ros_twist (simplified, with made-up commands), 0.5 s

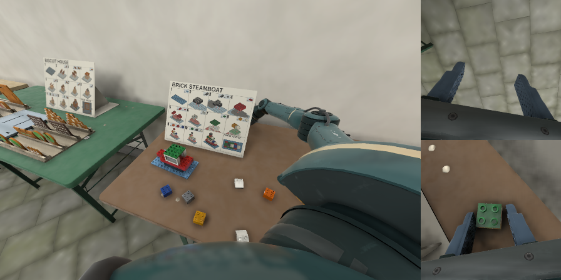R 593 -593 788, 64 14 -76, 21 -98 0, 43. L 344 318 895, 0 -1 -100, -89 45 -1, 72. Base. Head -34 40. Camera 99 -48 1257, 63 -43 -64, -56 -83 0

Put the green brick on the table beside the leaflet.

right_twist: {linear: {x: -0.001, y: 0.000, z: 0.014}, angular: {x: 0.00, y: 0.01, z: 0.00}}
right_gripper: {position: 0.023}
left_twist: {linear: {x: 0.000, y: 0.000, z: 0.000}, angular: {x: 0.00, y: 0.00, z: 0.00}}
left_gripper: {position: 0.072}
cmd_vel: {linear: {x: 0.000, y: 0.000}, angular: {z: 0.000}}
head: {pan: 0.00, tilt: 0.00}
